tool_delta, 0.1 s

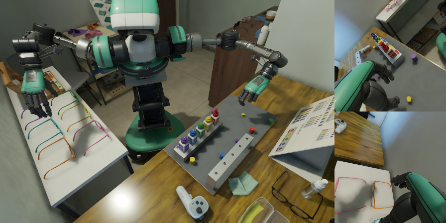R -485 429 503, 0 100 0, 21 0 -98, 96, tips 15 -12 123, 21 106 124, 4 106 125, -13 107 122, -28 104 102. L 365 578 639, 0 100 0, 86 0 52, 38, tips 15 -20 124, 24 -73 125, 6 -73 125, -10 -40 64, -22 -40 57. Base. Camera 706, -4 70 71, 100 5 0

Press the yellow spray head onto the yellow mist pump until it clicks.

R500500500t500500500 L498514548499500501500t500499500i500500500m500501500r500500502l500500502 B500500500
